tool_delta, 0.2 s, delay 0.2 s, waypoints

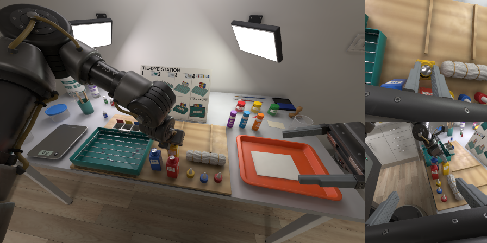R 251 259 194, -88 42 23, 24 -3 97, 110. L -41 434 385, 12 87 49, 97 1 -26, 21. Camera 560, 0 65 76, 100 0 0

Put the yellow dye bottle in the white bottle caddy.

R500500500 L508500487500501500489
